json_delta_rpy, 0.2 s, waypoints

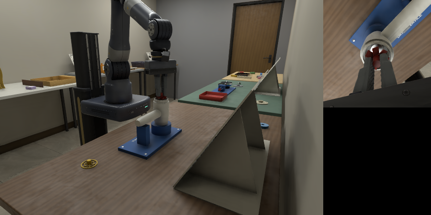R 412 -154 1024, 1 1 -100, -52 -85 -1, 13. Base. Camera 783 -797 1183, -48 83 -28, 87 50 0

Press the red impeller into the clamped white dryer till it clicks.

{"arm": {"position": {"x": -1.8, "y": -2.5, "z": -13.5}, "rotation": {"roll": -0.4, "pitch": 0.1, "yaw": 0.2}, "grip": 0.00}, "base": {"forward": 0.1, "left": 0.7, "turn_left": 0.0}}
